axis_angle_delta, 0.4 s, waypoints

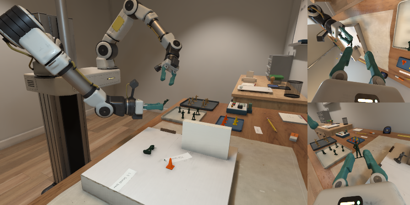R 528 -81 126, 73 68 -8, 68 -71 17, 21. L 496 72 203, 14 -69 -71, 59 64 -50, 30. Camera 814 -651 327, -45 85 -28, 88 47 0

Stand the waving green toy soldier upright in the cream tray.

right position: -0.7 6.6 0.5; rotation: 0.41 -0.90 0.18 13.6; gripper: 1.1
left position: 3.0 -3.1 -2.7; rotation: -0.71 -0.59 -0.37 12.4
